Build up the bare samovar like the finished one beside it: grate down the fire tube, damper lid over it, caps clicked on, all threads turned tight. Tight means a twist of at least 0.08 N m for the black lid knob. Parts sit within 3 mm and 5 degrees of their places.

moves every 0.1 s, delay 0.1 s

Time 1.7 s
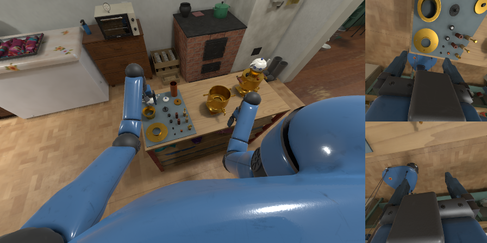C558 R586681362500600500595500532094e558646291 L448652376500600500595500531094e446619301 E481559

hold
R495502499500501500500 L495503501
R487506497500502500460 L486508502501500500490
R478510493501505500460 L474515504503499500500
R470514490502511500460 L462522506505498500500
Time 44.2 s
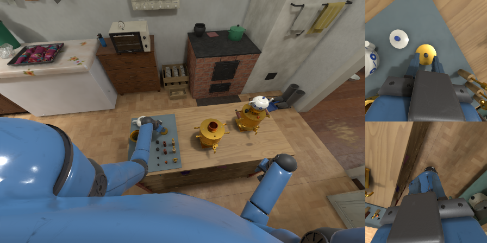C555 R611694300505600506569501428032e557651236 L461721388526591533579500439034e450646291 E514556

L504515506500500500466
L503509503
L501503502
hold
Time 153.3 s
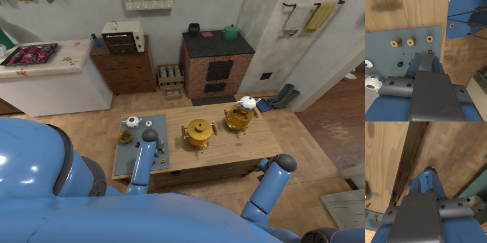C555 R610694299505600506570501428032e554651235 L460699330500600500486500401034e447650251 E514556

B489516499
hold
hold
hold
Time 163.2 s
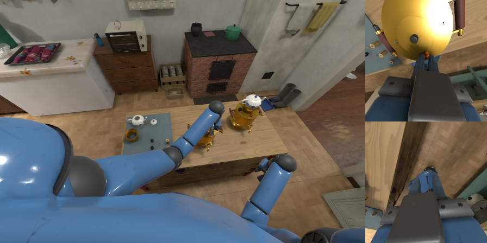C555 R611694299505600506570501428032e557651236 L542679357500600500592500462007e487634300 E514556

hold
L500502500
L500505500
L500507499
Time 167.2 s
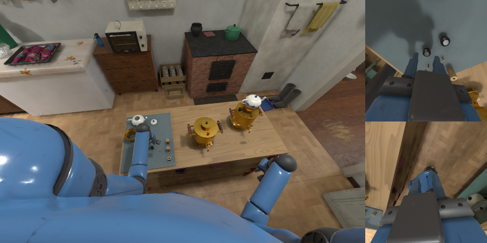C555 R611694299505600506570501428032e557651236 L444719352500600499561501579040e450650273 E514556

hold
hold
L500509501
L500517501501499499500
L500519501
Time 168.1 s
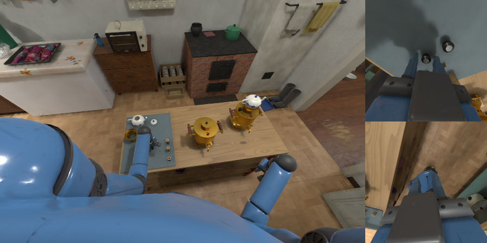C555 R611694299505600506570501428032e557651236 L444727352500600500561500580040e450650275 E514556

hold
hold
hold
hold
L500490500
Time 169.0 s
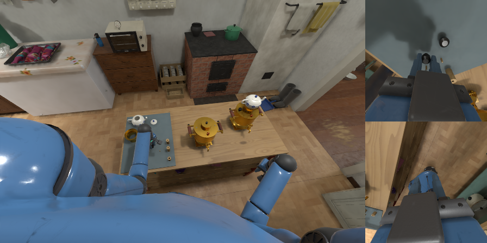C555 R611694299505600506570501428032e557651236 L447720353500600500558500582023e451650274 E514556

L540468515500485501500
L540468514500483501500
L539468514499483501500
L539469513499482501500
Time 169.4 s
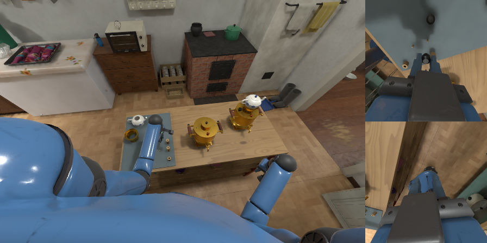C555 R611694299505600506570501428032e557651236 L462707359498600501541500591023e454649280 E514556

L540468512499482500500
L541469511500482500500
L542471511500482500500
L544473510500482500500
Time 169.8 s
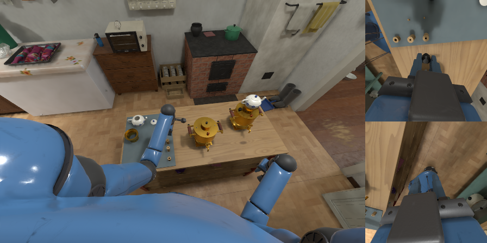C555 R611694299505600506570500428032e557651236 L482692365497600499511501599023e460646290 E514556

L546475510500482500500
L548479508501483499500
L549481506501483498500
L549484504501484498500
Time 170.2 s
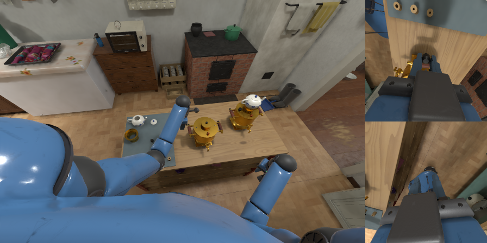C555 R611694299505600506570500428032e557651236 L502681369497600499484501599023e470640300 E514556

L547488502502485498500
L534497500502490498500
L519503499501494499500
L509503500
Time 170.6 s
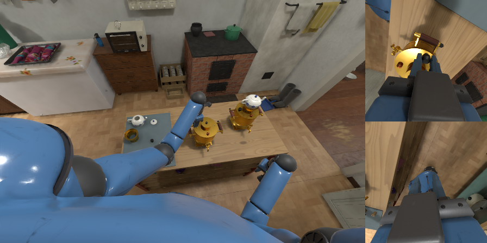C555 R611694299505600506570501428032e556651236 L521676370500600500464500593023e479635305 E514556

L503502500
hold
hold
hold
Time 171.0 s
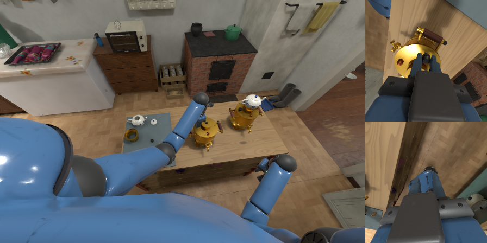C555 R611694299505600506570501428032e557651236 L524677370500600501462500592023e480634305 E514556

hold
hold
L500501499
L500503499499500500500
L500506499
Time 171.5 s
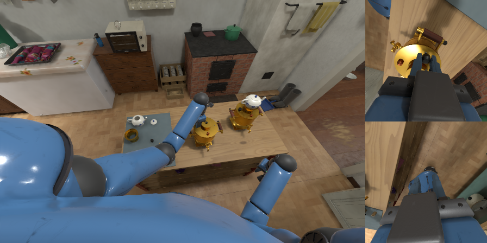C555 R611694299505600506570501428032e557651236 L524677370500600501462499592023e480634305 E514556

L500508500
L500506500
hold
hold
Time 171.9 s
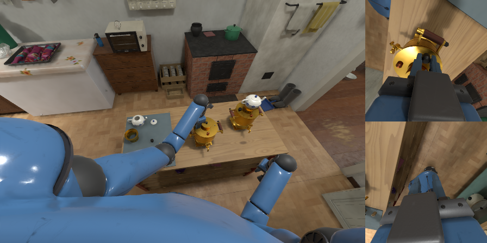C555 R611694299505600506570501428032e557651236 L524680370500600500462500592023e480634305 E514556

L500500497
L500501495500504500500
L500501496500522500500
L500501498500541500500
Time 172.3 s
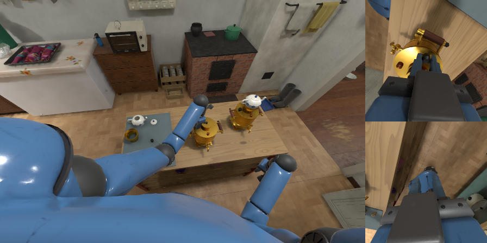C555 R611694299505600506570501428032e557651236 L524680369500600500462500593023e480635304 E514556

L500501498500550500500
L500501498500552500500
L500501499500552499500
L500501499500552499500
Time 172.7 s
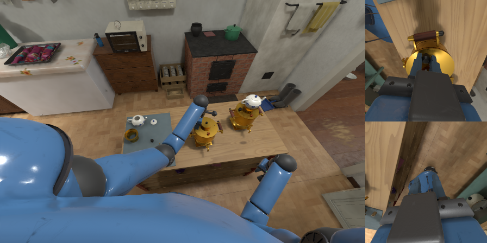C555 R611694299505600506570501428032e557651236 L524680369500600500531500595023e480635304 E514556

L500501499500552500500
L500501499500552500500
L500501499500552500500
L500501499500552500500
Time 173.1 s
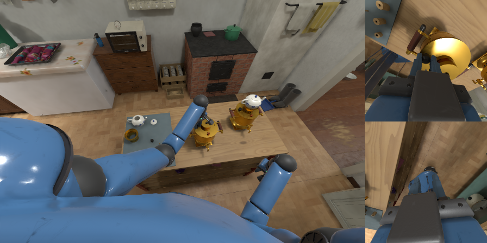C555 R611694299505600506570501428032e557651236 L524680369500600500585500553023e480635304 E514556

L500501498500552500500
L500501498500552500500
L500501499500552499500
L500501499500552500500
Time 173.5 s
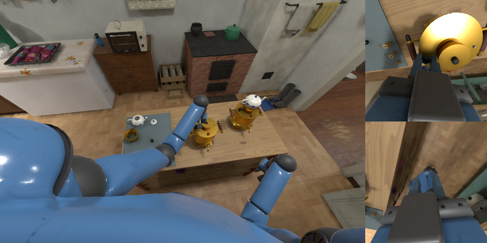C555 R611694299505600506570501428032e557651236 L524680369500600500595500469023e480635304 E514556

L500501499500552500500
L500501499499552500500
L500501499500552500500
L500501499500552500500
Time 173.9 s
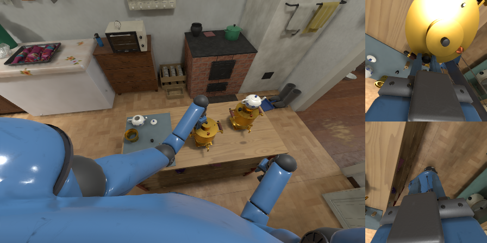C555 R611694299505600506570501428032e557651236 L524680369500600500545500411023e480635304 E514556

L500501499499552500500
L500502499500551500500
L500502499500552500500
L500502499499552500500
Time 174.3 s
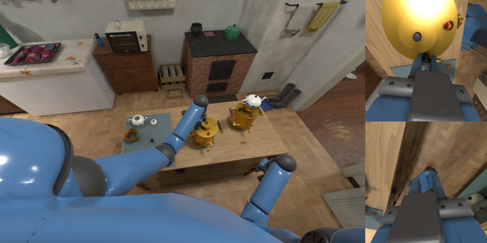C555 R611694299505600506570501428032e557651236 L524681369500600500469500405023e480635304 E514556

L500502499500552500500
L500502499500552500500
L500502499500552500500
L500502499500552500500
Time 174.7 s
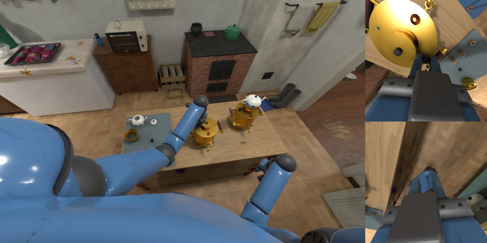C555 R611694299505600506570501428032e557651236 L524681369500600500416500446023e480635304 E514556

L500502499500552500500
L500502499500548500500
L500502499500530500500
L500502499500511500500
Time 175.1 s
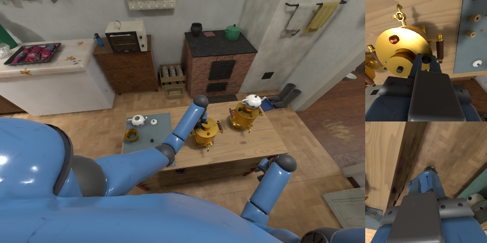C555 R611694299505600506570501428032e557651236 L524681369500600500404500529023e480635304 E514556

hold
hold
L500502499500500500510
L500502499500500500506
hold
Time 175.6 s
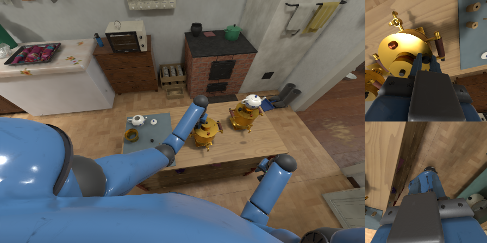C555 R611694299505600506570501428032e557651236 L524681369500600500407500538023e480635304 E514556

hold
L500500500500496500500
L500499500500478500500
L500499500500459500500
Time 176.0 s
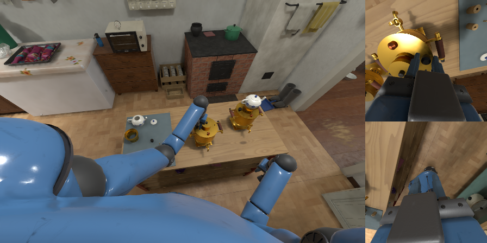C555 R611694299505600506570501428032e557651236 L524681369500600500405500531033e479635303 E514556

L500499500500451500500
L500499500500449500500
L500499500500449500500
L500500500500449500500
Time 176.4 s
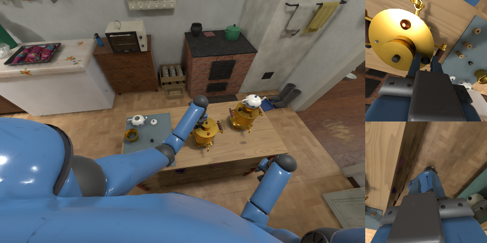C555 R611694299505600506570501428032e557651236 L524681369500600500409500459029e479635304 E514556

L500500500500449500500
L500500500500448500500
L500499500500448500500
L500499500499449500500
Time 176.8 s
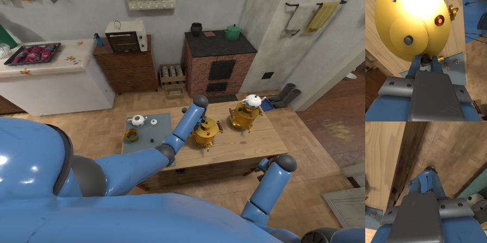C555 R611694299505600506570501428032e557651236 L524681369500600500465500406029e479635303 E514556

L500500500499449500500
L500500500500449500500
L500499500500449500500
L500499500500449500500
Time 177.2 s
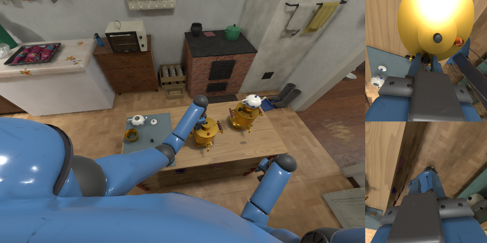C555 R611694299505600506570501428032e557651236 L524681369501600500541500409029e479635304 E514556

L500500500500449500500
L500500499500449500500
L500500499500449500500
L500500500499449500500
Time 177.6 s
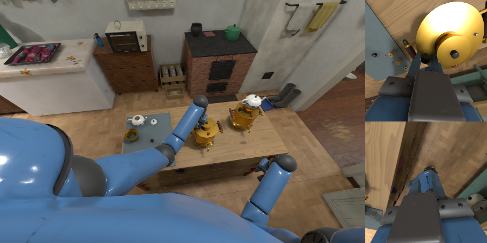C555 R611694299505600506570501428032e557651236 L524681369501600500589500455029e479635303 E514556

L499500500499449500500
L499499500500448500500
L500499500500448500500
L500499500500449500500
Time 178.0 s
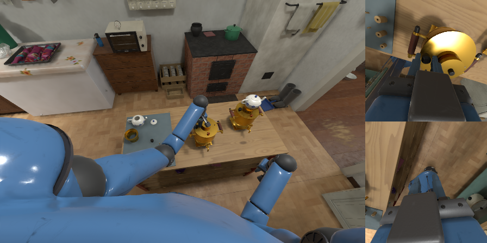C555 R611694299505600506570501428032e557651236 L524681369501600500591500541029e479635304 E514556

L500500500500449500500
L500500500500449500500
L500500499500449500500
L500499499500449500500
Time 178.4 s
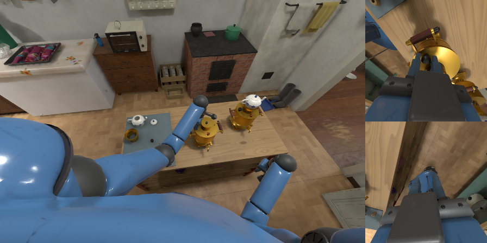C555 R611694299505600506570501428032e557651236 L524681369501600500536500593029e479635304 E514556

L500499500499449500500
L500500500499449500500
L500500500500448500500
L500500500500452501500
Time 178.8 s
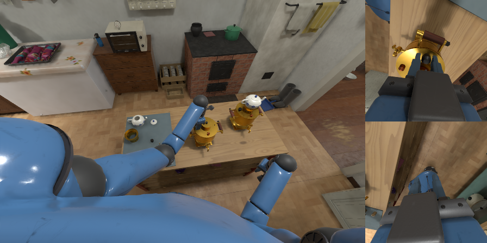C555 R611694299505600506570501428032e557651236 L524681369501600499470501595029e479635304 E514556

L500499500500470500500
hold
hold
L500500500500500500471
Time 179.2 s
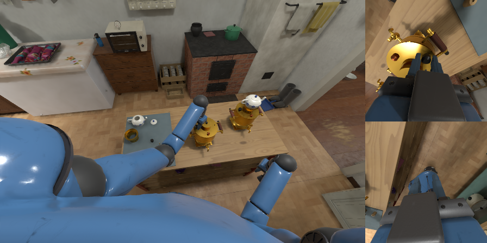C555 R611694299505600506570501428032e557651236 L524681369501600500430501571029e479635304 E514556

hold
hold
hold
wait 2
L500500499500504500500
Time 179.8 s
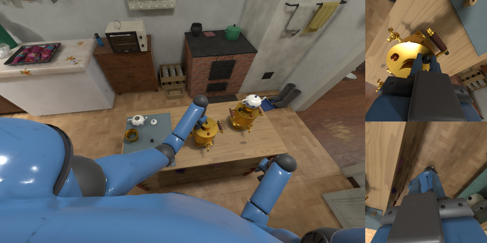C555 R611694299505600506570501428032e557651236 L524681369501600500430501571023e479635304 E514556

L500500499500522500500
L500500500500541500500
L500500500500550500500
L500500500501551500500
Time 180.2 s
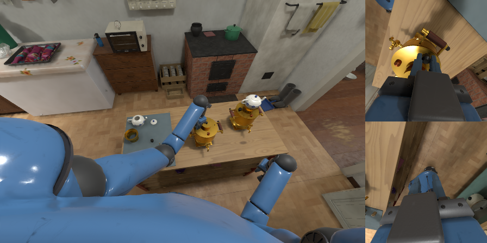C555 R611694299505600506570501428032e557651236 L524681369501600500448501586023e479635304 E514556

L500500500500551500500
L500500500500551500500
L500500499500551500500
L500500499500552500500
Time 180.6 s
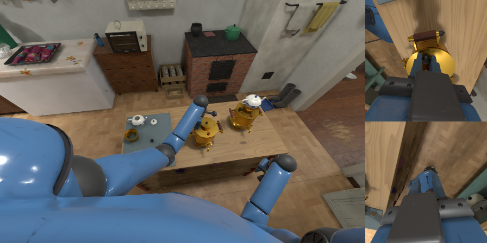C555 R611694299505600506570501428032e557651236 L524681369500600500532500595023e480635304 E514556

L500500500500552499500
L500500500500551499500
L500500499500551500500
L500500499500551500500
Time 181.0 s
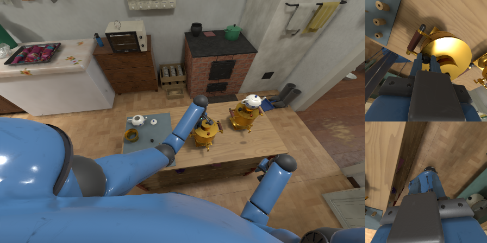C555 R611694299505600506570501428032e557651236 L524681369500600499590500544023e480635304 E514556

L500500499500551499500
L500500499500552499500
L500500499500552500500
L500500499500551500500
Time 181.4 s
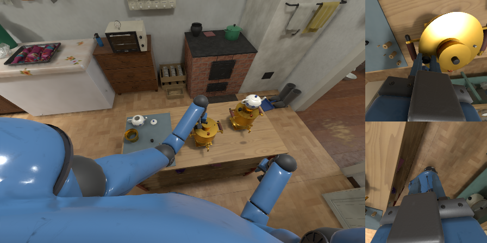C555 R611694299505600506570501428032e557651236 L524681369500600500595500467023e479635304 E514556

L500500499500551499500
L500500500500551499500
L499500500500552500500
L499500500500552500500
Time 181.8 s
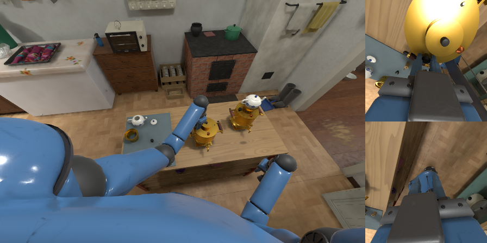C555 R611694299505600506570501428032e557651236 L524681369500600500544500410023e479635304 E514556

L500500500500551500500
L500500500500551500500
L500500500500551500500
L500500500500551500500
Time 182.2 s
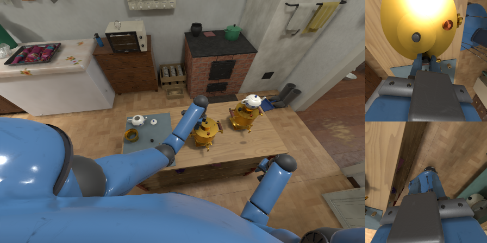C555 R611694299505600506570501428032e557651236 L524681369500600500477500403023e479635304 E514556

L500500500500551500500
L500500500500552500500
L500500500500552500500
L500500500500551500500
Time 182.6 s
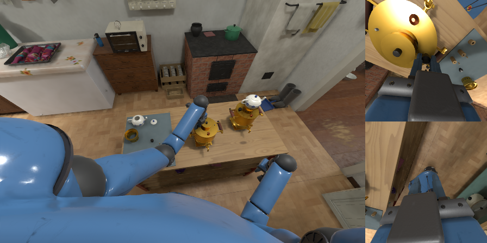C555 R611694299505600506570501428032e557651236 L524681369500600500415500447023e480635304 E514556

L500500500500551500500
L500500500500548499500
L500500500500530499500
L500500500500510500500
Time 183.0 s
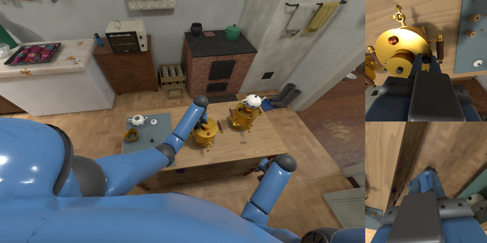C555 R611694299505600506570501428032e557651236 L524681369500600500402500522023e479635304 E514556

hold
hold
L500500500500500500510
L500500500500500500507
hold
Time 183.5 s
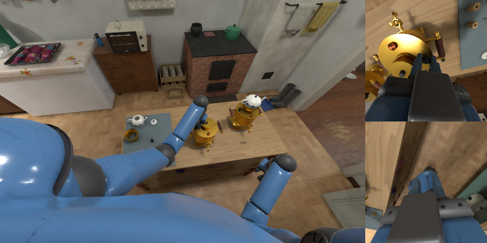C555 R611694299505600506570501428032e557651236 L524681369500600500408500539023e480635304 E514556

hold
L500500500500488500500
L500500500500467500500
L500499500500453500500
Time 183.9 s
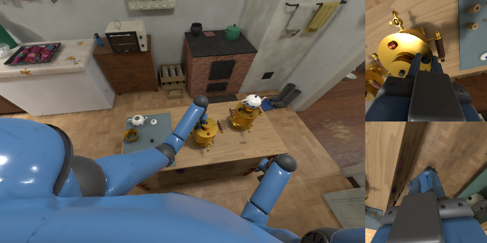C555 R611694299505600506570501428032e557651236 L524681369500600500407500536030e480635304 E514556

L500499499500450500500
L500500499500449500500
L500500500500449500500
L500500500500449500500
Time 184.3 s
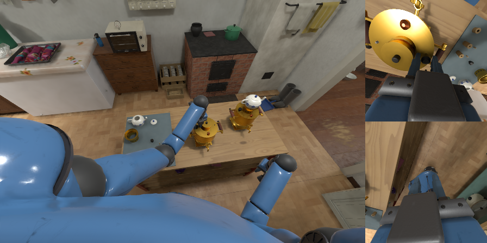C555 R611694299505600506570501428032e557651236 L524681369500600500409500459030e479635304 E514556

L500500500500449500500
L500500500500448500500
L499499500500448500500
L499499500499449500500
